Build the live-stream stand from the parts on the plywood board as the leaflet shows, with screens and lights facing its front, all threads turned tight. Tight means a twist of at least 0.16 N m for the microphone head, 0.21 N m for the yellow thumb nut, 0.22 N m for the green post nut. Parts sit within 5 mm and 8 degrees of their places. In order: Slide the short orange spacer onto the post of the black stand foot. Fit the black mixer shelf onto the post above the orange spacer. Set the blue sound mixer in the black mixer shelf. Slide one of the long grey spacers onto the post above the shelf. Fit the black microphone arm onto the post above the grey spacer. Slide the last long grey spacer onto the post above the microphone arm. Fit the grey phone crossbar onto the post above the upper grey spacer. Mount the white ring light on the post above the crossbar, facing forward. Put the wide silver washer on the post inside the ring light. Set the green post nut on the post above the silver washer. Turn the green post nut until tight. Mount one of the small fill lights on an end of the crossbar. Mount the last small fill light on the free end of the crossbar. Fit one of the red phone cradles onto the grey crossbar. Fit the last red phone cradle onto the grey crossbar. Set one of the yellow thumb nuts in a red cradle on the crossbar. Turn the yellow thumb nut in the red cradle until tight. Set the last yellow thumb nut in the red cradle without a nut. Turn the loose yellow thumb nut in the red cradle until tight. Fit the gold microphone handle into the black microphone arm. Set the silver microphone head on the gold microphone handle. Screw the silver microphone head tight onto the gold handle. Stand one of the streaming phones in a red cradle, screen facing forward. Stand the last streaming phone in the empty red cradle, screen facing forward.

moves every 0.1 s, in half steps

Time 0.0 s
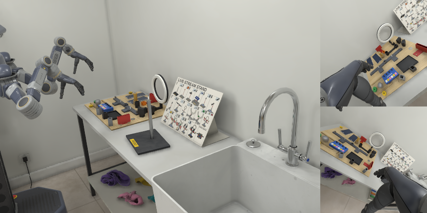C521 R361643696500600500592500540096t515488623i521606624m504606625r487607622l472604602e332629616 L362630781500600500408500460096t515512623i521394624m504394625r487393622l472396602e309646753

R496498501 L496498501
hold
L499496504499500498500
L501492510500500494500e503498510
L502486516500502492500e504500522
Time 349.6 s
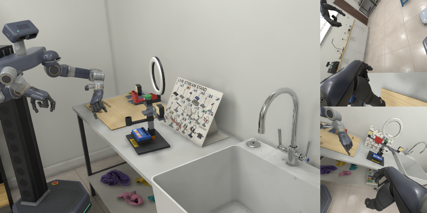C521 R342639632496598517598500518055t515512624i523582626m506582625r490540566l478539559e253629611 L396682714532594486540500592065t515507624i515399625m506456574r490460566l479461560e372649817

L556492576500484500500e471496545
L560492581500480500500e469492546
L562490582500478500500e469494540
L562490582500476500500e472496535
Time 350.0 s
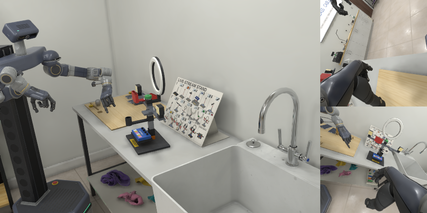C521 R342639632496598517598500518055t515512624i523582626m506582625r490540566l478539559e253629611 L409680731534594490526501597065t515507624i515399625m506456574r490460566l479461560e365648826

L563492584500476500500e475494530
L563492584502474499500e476494527
L562490582502472499500e481492522
L562490582500472500500e484490519
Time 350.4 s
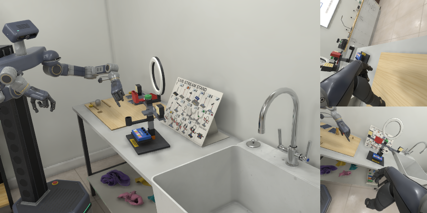C521 R342639632496598517598500518055t515512624i523582626m506582625r490540566l478539559e253629611 L423678750535594497506500600065t515507624i515399625m506456574r490460566l479461560e360647832

L562490582500472500500e488488516
L560492583502470499500e491488513
L560492581502470499500e494488510
L562490582500472500500e500486506
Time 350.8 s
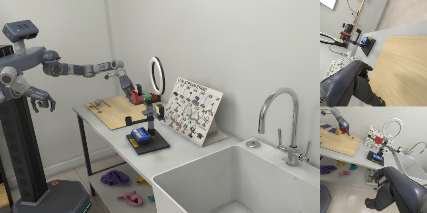C521 R342639632496598517598500518055t515512624i523582626m506582625r490540566l478539559e253629611 L437677768534594505484500599065t515507624i515399625m506456574r490460566l479461560e358644835

L562490582500472500500e501486504
L562490580500472500500e506484500
L562490580501474498500e512482497
L560490581501476498500e516486491
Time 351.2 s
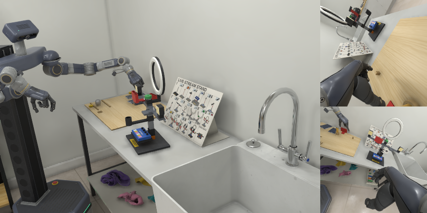C521 R342639632496598517598500518055t515512624i523582626m506582625r490540566l478539559e253629611 L451675787532594512464500593065t515507624i515399625m506456574r490460566l479461560e359641836

L560492583502476499500e520480488
L557496580500478500500
L553502572500482500500
L546508562502486499500
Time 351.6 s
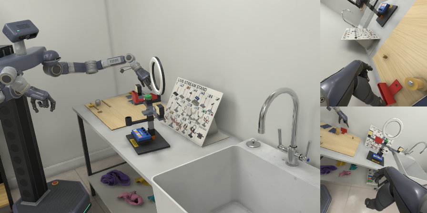C521 R342639632496598517598500518055t515512624i523582626m506582625r490540566l478539559e253629611 L464674805529594517449500586065t515507624i515399625m506456574r490460566l479461560e364637832

L534518549501488498500
L525524537501490498500
L515530525502494499500
L506530513500496500500
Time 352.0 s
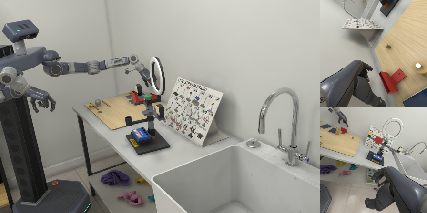C521 R342639632496598517598500518055t515512624i523582626m506582625r490540566l478539559e253629611 L471679813528594520443500582065t515507624i515399625m506456574r490460566l479461560e368638828

L501518504
L499504502
L498498501
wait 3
L498498499
hold
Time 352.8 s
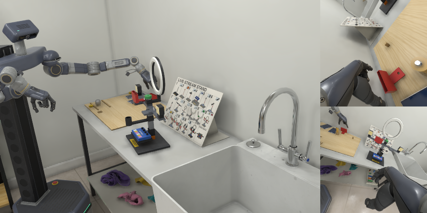C521 R342639632496598517598500518055t515512624i523582626m506582625r490540566l478539559e253629611 L471682814528594520442500582065t515507624i515399625m506456574r490460566l479461560e368639827

hold
L498498501
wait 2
L499508496
L500520494
L502526491
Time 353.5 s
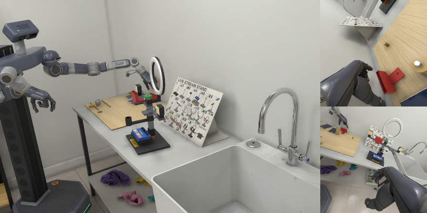C521 R342639632496598517598500518055t515512624i523582626m506582625r490540566l478539559e253629611 L471684813528594520442500582065t515507624i515399625m506456574r490460566l479461560e368640827

L502526491e504506493
L501524496
L498522499
L498520499
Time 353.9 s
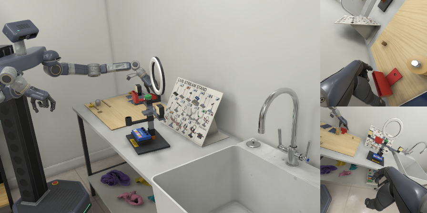C521 R342639632496598517598500518055t515512624i523582626m506582625r490540566l478539559e253629611 L472690812528594520442500582065t515507624i515399625m506456574r490460566l479461560e368642825

L498518501
L498512501
hold
hold
Lt500495500i500503500
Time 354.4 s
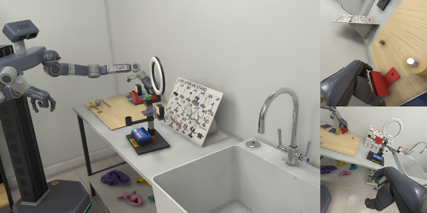C521 R342639632496598517598500518055t515512624i523582626m506582625r490540566l478539559e253629611 L472693812528594520442500582065t515507624i515399625m506456574r490460566l479461560e369643825

Lt500494500i500504500
Li500504500
Lt500495500i500504500
Lt500494500i500505500
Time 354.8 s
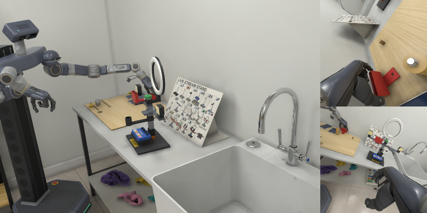C521 R342639632496598517598500518055t515512624i523582626m506582625r490540566l478539559e253629611 L472693812528594520442500582054t515500624i515405625m506456574r490460566l479461560e368643825

Lt500494500i500505500
Lt500499500i501500500
Lt500494501i500506501r500500499l500500499
Lt500489501i500512501m500500497r500500497l500500498
Lt500484500i500516501l501500497
Lt501485500m500500497r500500497
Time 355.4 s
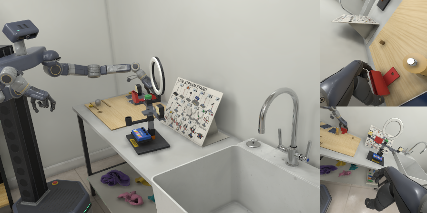C521 R342639632496598517598500518055t515512624i523582626m506582625r490540566l478539559e253629611 L472693812528594520442500582051t515497625i515407626m506456572r490460564l479461558e368643825

Lt501484500i501515501m500500497r500500497l501499497
Lt501485500m500500497
Lm500500497r500500497l500500498
Lm500500497r500499497l500500498
